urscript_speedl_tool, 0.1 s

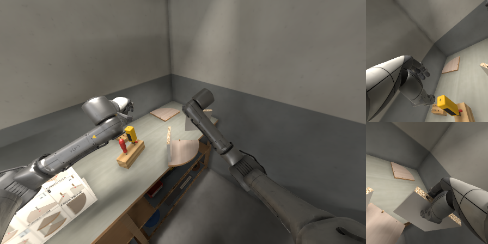R 75 435 647, 5 98 19, -8 -19 98, 13, tips 16 34 134, 25 62 135, 7 63 136, -12 63 132. L -280 361 535, -14 90 41, -5 41 -91, 53, tips 13 -16 134, 25 -85 135, 6 -86 135, -11 -86 131. Base. Head -3 37. Camera 719, 0 60 80, 100 0 0

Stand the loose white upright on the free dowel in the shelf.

speedl(in_tool([0.195, 0.095, 0.091, 0.29, 0.06, 0.02]), a=5) # right
rq_move(255) # right
set_thumb([0.000, 0.000, 0.000]) # right
set_index([0.000, 0.000, 0.000]) # right
set_middle([0.000, 0.000, 0.000]) # right
set_ring([0.000, 0.000, 0.000]) # right
speedl(in_tool([-0.004, 0.000, 0.002, 0.00, 0.00, 0.00]), a=5) # left
rq_move(122) # left
set_thumb([0.000, 0.000, 0.000]) # left
set_index([0.000, 0.000, 0.000]) # left
set_middle([0.000, 0.000, 0.000]) # left
set_ring([0.000, 0.000, 0.000]) # left
set_base([0.000, 0.000, 0.00])
set_head([0.00, 0.00])
